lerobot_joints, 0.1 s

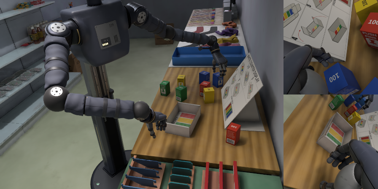R joints 59 33 -89 85 104 -52 -76, 454 -53 131, 5 7 -100, -36 93 5, 39, tips 15 19 124, 21 74 125, 4 74 125, -12 74 122, -21 38 54. L joints -15 55 27 48 -82 67 94, 307 686 98, 0 0 -100, -93 37 0, 68, tips 15 -5 124, 24 -89 125, 7 -88 125, -10 -40 66, -22 -39 60. Torso joints 870. Base. Camera 1106 -624 825, -68 54 -49, 67 74 -12
{"right_j1.pos": 58.8, "right_j2.pos": 33.4, "right_j3.pos": -88.7, "right_j4.pos": 85.2, "right_j5.pos": 103.9, "right_j6.pos": -51.8, "right_j7.pos": -76.1, "right_grip.pos": 41, "right_thumb_x.pos": 14.9, "right_thumb_y.pos": 19.3, "right_thumb_z.pos": 124.4, "right_index_x.pos": 20.7, "right_index_y.pos": 73.9, "right_index_z.pos": 125.3, "right_middle_x.pos": 4.1, "right_middle_y.pos": 73.5, "right_middle_z.pos": 125.3, "right_ring_x.pos": -11.9, "right_ring_y.pos": 74.0, "right_ring_z.pos": 121.7, "right_little_x.pos": -21.1, "right_little_y.pos": 37.6, "right_little_z.pos": 54.4, "left_j1.pos": -14.6, "left_j2.pos": 54.9, "left_j3.pos": 26.7, "left_j4.pos": 47.6, "left_j5.pos": -82.5, "left_j6.pos": 66.7, "left_j7.pos": 94.1, "left_grip.pos": 71, "left_thumb_x.pos": 15.0, "left_thumb_y.pos": -5.4, "left_thumb_z.pos": 124.4, "left_index_x.pos": 23.7, "left_index_y.pos": -88.6, "left_index_z.pos": 125.3, "left_middle_x.pos": 6.5, "left_middle_y.pos": -88.1, "left_middle_z.pos": 125.3, "left_ring_x.pos": -9.9, "left_ring_y.pos": -40.0, "left_ring_z.pos": 66.4, "left_little_x.pos": -21.5, "left_little_y.pos": -39.0, "left_little_z.pos": 59.7, "t1.pos": 870.0, "forward.pos": 0.0, "left.pos": 0.0, "turn_left.pos": 0.0}

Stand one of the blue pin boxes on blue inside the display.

{"right_j1.pos": 58.8, "right_j2.pos": 33.4, "right_j3.pos": -88.7, "right_j4.pos": 85.2, "right_j5.pos": 103.9, "right_j6.pos": -51.8, "right_j7.pos": -76.1, "right_grip.pos": 41, "right_thumb_x.pos": 14.8, "right_thumb_y.pos": 18.7, "right_thumb_z.pos": 124.4, "right_index_x.pos": 20.7, "right_index_y.pos": 74.2, "right_index_z.pos": 125.3, "right_middle_x.pos": 4.2, "right_middle_y.pos": 73.5, "right_middle_z.pos": 125.4, "right_ring_x.pos": -12.0, "right_ring_y.pos": 73.7, "right_ring_z.pos": 121.8, "right_little_x.pos": -21.1, "right_little_y.pos": 37.6, "right_little_z.pos": 54.3, "left_j1.pos": -12.7, "left_j2.pos": 54.5, "left_j3.pos": 25.4, "left_j4.pos": 45.3, "left_j5.pos": -82.6, "left_j6.pos": 66.4, "left_j7.pos": 92.4, "left_grip.pos": 71, "left_thumb_x.pos": 15.2, "left_thumb_y.pos": -5.1, "left_thumb_z.pos": 124.4, "left_index_x.pos": 23.7, "left_index_y.pos": -88.8, "left_index_z.pos": 125.3, "left_middle_x.pos": 6.6, "left_middle_y.pos": -87.4, "left_middle_z.pos": 125.3, "left_ring_x.pos": -10.0, "left_ring_y.pos": -40.0, "left_ring_z.pos": 66.5, "left_little_x.pos": -21.1, "left_little_y.pos": -39.8, "left_little_z.pos": 59.3, "t1.pos": 870.0, "forward.pos": 0.0, "left.pos": 0.0, "turn_left.pos": 0.0}
